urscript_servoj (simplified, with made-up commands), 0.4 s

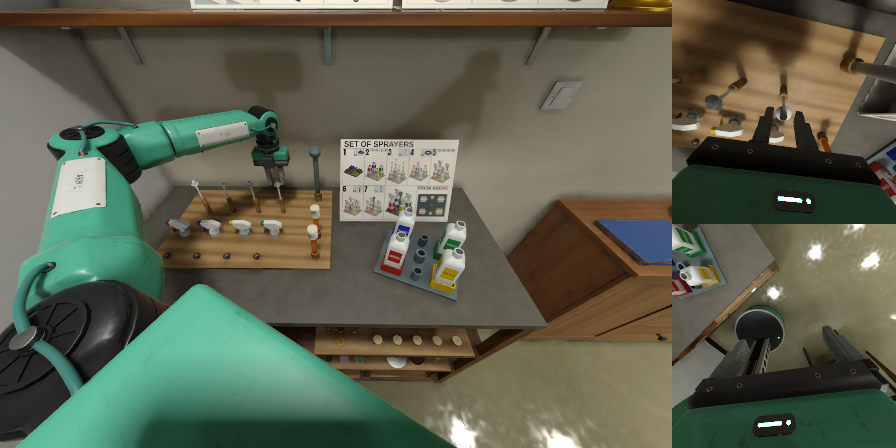R joints -9 129 26 112 131 -87 33, 451 -366 1293, 0 0 -100, 0 -100 0, 110. L joints 97 68 -103 82 -86 84 -138, 604 548 1022, 0 0 -100, 48 -88 0, 30. Torso joints 696. Base. Head 29 46. Camera 125 40 1489, 61 34 -72, 49 -87 0
right: servoj([-0.1552, 2.2570, 0.4452, 1.9509, 2.2820, -1.5135, 0.5718])
right: rq_move(0)
left: servoj([1.6920, 1.1842, -1.8036, 1.4241, -1.5052, 1.4575, -2.4143])
left: rq_move(185)
set_torso([0.696])
set_base([0.000, 0.000, 0.0000])
set_head([0.5077, 0.7989])

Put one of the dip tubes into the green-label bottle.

left: servoj([1.6918, 1.1836, -1.8033, 1.4232, -1.5042, 1.4591, -2.4146])
left: rq_move(254)
set_base([0.000, 0.000, 0.0002])
